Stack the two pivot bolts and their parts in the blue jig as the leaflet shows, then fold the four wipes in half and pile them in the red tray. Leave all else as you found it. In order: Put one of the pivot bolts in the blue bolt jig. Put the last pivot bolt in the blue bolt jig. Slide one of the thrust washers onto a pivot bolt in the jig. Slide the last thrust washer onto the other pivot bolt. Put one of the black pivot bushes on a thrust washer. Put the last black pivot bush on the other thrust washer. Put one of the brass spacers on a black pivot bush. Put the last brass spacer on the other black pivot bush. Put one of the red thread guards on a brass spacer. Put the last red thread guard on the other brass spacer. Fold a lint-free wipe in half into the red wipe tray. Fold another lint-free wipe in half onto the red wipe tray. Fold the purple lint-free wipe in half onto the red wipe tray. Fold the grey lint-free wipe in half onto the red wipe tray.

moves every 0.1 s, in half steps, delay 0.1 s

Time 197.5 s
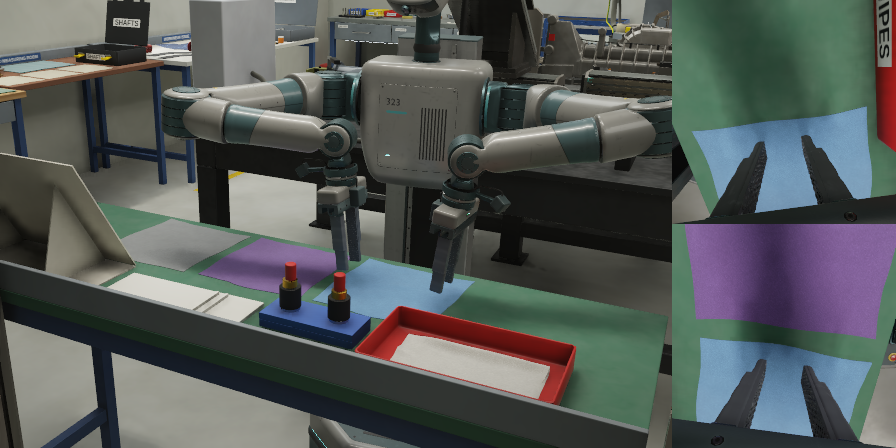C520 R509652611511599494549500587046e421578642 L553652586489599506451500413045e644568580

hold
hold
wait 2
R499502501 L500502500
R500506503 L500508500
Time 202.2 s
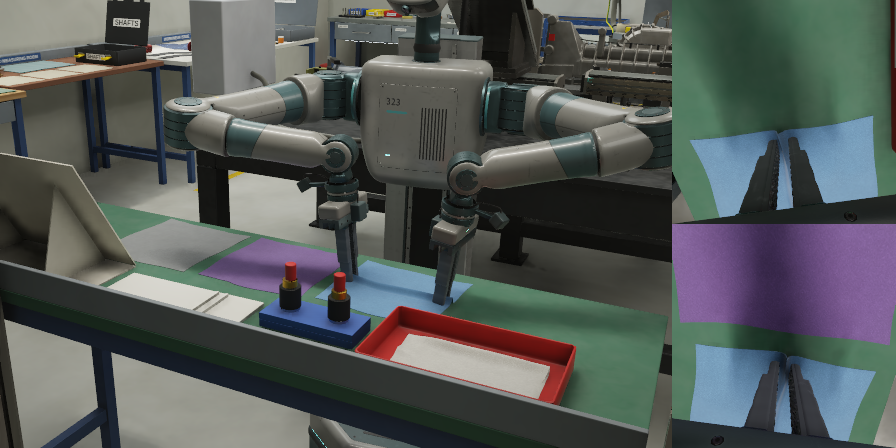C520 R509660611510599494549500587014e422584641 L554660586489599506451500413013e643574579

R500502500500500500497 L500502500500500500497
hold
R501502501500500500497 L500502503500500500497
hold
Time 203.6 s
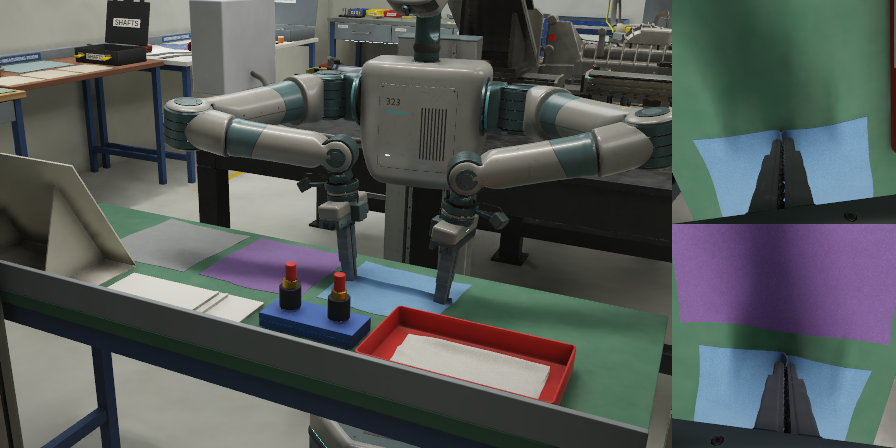C520 R509660611510599494549500587002e422584641 L554660586489599506451500413002e643574579

R500498503 L500500503
R500496503500500500504 L500496503
R500492503 L500492503
R501486501e499484499 L500486503
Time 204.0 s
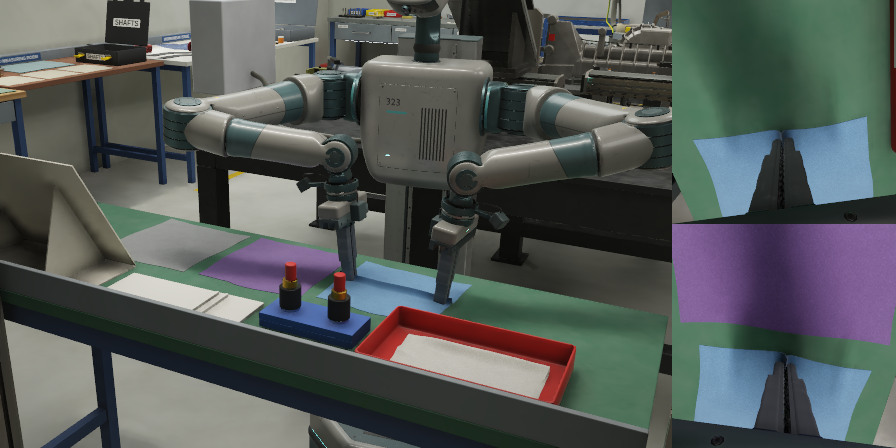C520 R509660611511599494549500587003e422584642 L554660586489599506451500413002e643574579

R501480501 L501480501e501484501
R500474503 L501474501
R500468503 L501468501
R499462501 L500462503
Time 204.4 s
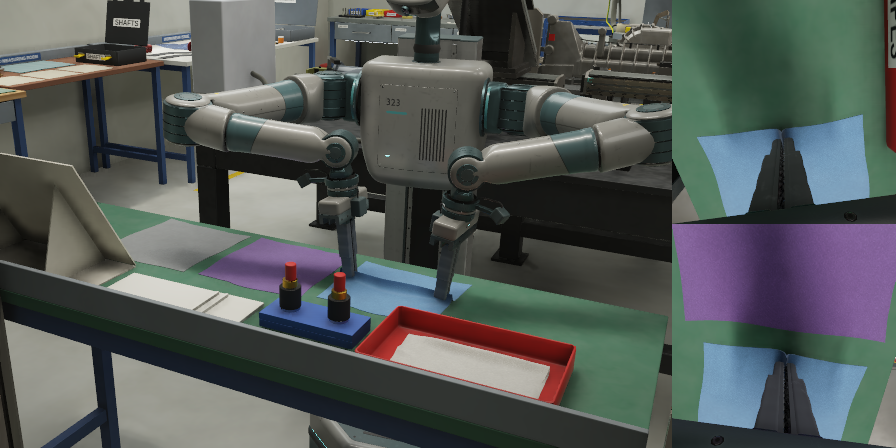C520 R509657611511599494549500587003e422581641 L554657586489599506451500413002e644572579

R499454501 L499456501
R499448501 L499448501
R500442503 L500442503
R500436503 L500436503
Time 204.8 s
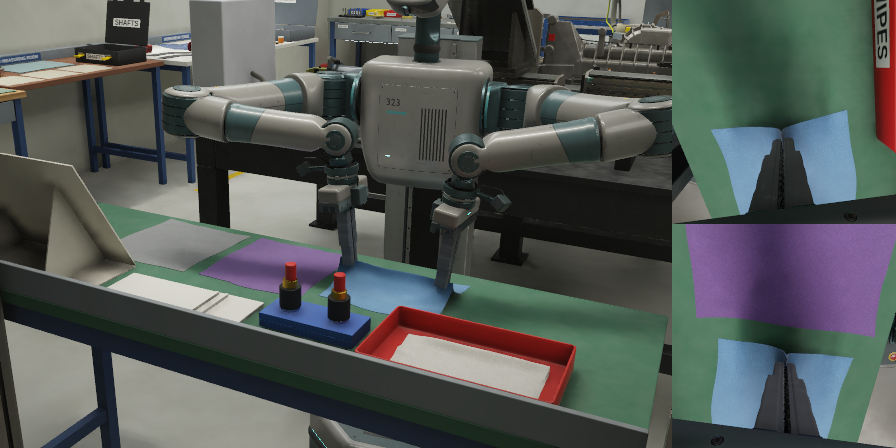C520 R509650611511599494549500587003e422577642 L554650586489599506451500413002e644568580

R500430503 L500432503
R500426503 L500428503e499460507
R500424500 L500424503e500456508
R501424501 L501422501
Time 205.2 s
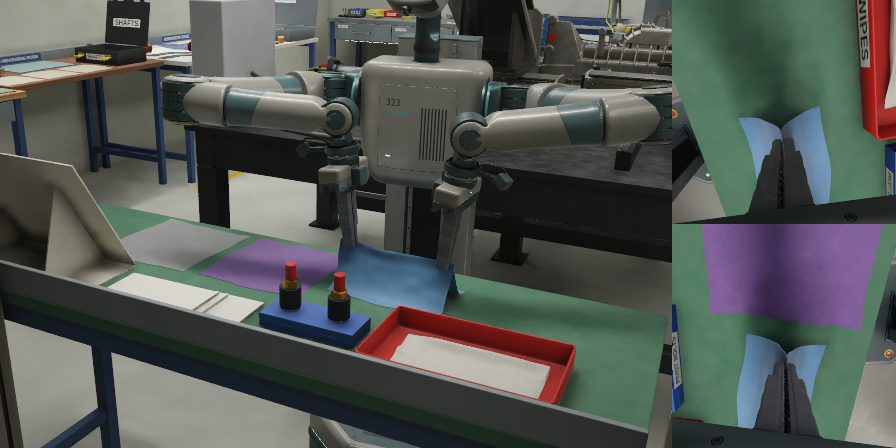C520 R509639611511599494549500587003e422571643 L554640586489599506451500413002e645563581

R504426499 L504426499
R509432494 L507430493
R516442485 L517442486
R526452475 L523450478
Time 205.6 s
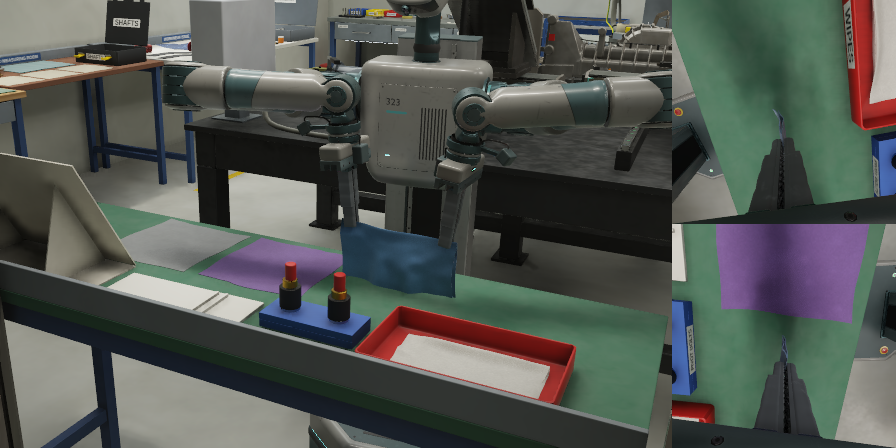C520 R510628610511599494549500587003e423564643 L554629585489599506451500413002e646557583

R536464465499498501500e536472473 L534462466497500500500
R543472455 L541472459497498500500
R547478451496498501500 L548478452496498501500
R550482448 L551482449
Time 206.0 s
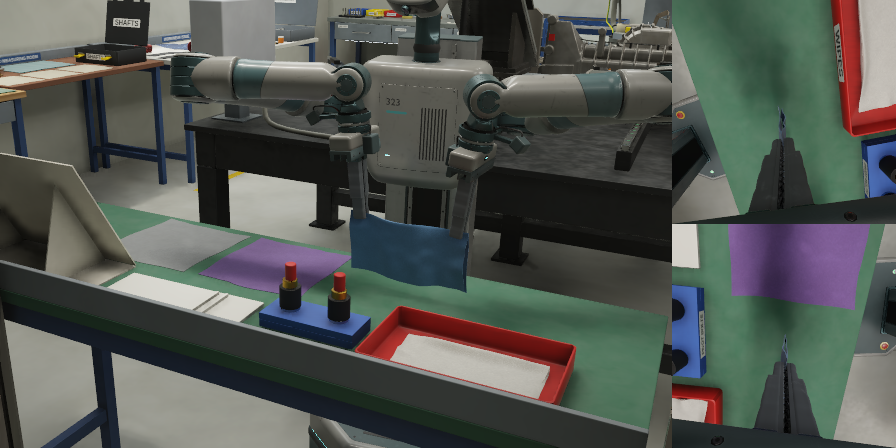C520 R515623605510599494549501587003e428559639 L559623580489599505451499413002e650555585

R551484447494498503500 L553484448496498501500e545504520
R550484445 L553484448
R550484445 L553484448496498501500
R550484445494500500500 L553484448496498501500
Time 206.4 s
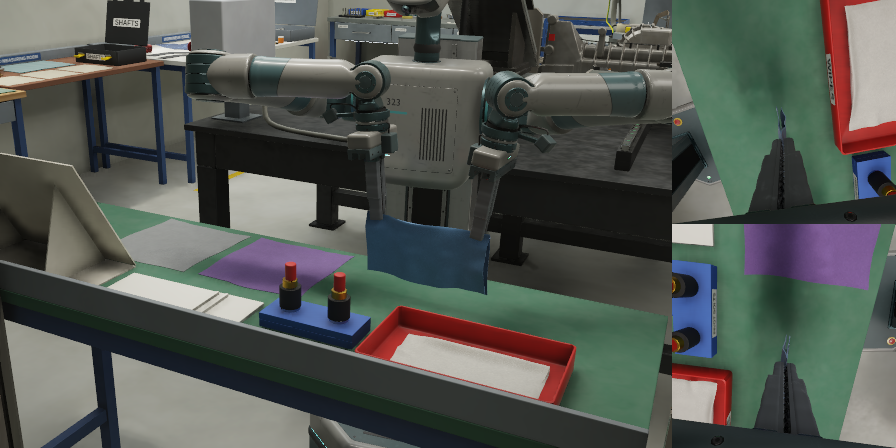C520 R523620596509599492548503588003e437557633 L567621572488599503452497412002e658556588

R551484447494498500500 L553484448
R551482447 L553482448496498501500
R548482447496498501500 L550484448
R547484445496498501500 L548484447496498501500
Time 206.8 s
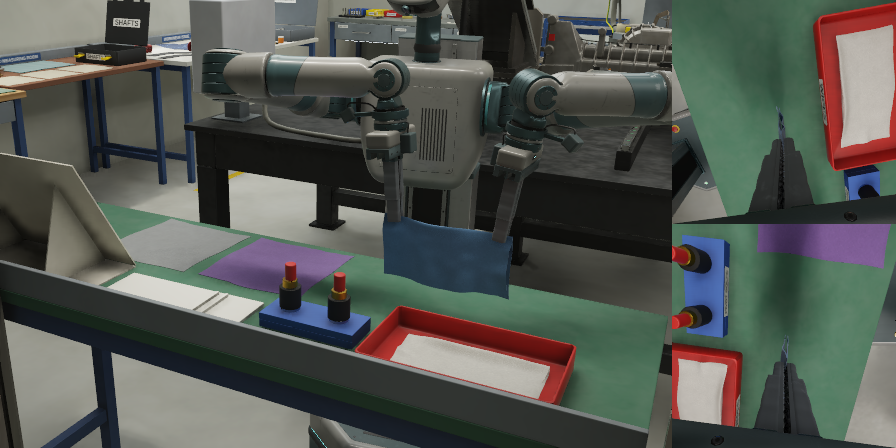C520 R531618587509599490547504588003e446556628 L576618563487599502453495412002e664557591

R541486442494500503500 L543486444494498500500
R534490438493500501500 L537488441493498501500e513504507
R527492434491498503500 L527490437493498501500e501498501
R519494431491498503500 L520492432491498503500
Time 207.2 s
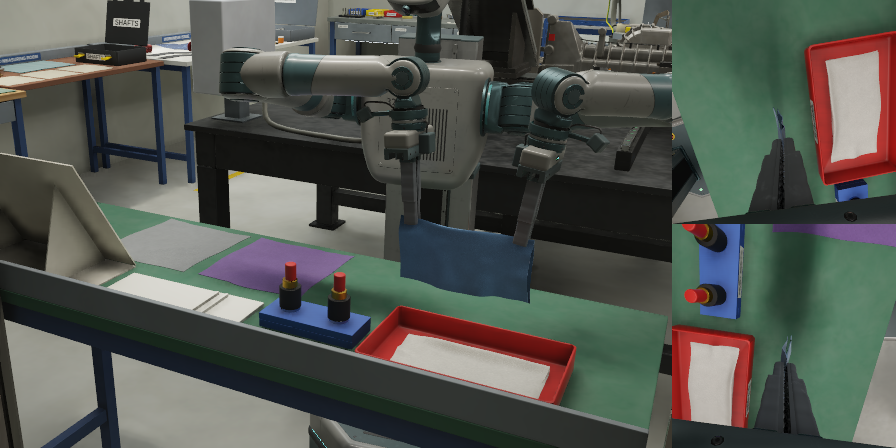C520 R538616578507599488547507588003e455555623 L583617554486599499453493412002e667558593

R513496428490498504500 L513494428491498503500
R508496425490498504500 L510496425490500504500
R506498424490500504500 L509498424490500504500
R505498425490500504500 L508498425490498504500
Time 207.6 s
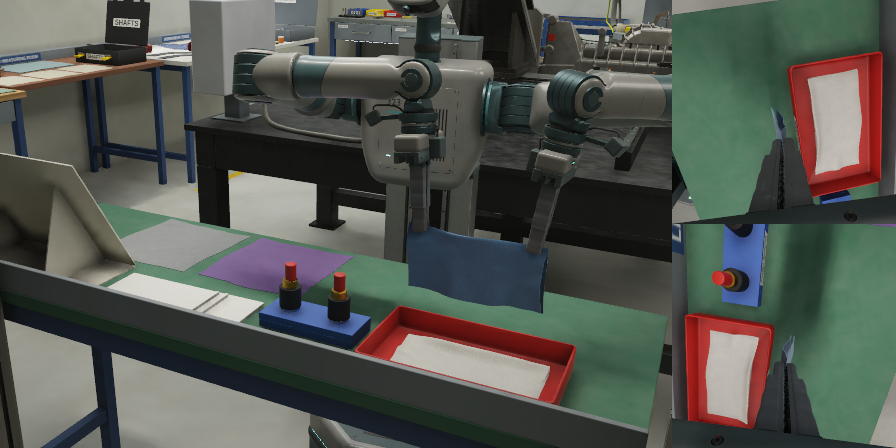C520 R540616566506599484545512588003e462555621 L585616542484599496454489412002e667558592

R503498424490500504500 L505498425490498504500
R500498424490498504500 L502496425490498504500
R496496425490498504500 L496496425490498504500
R489498426489498506500 L489498426490498504500
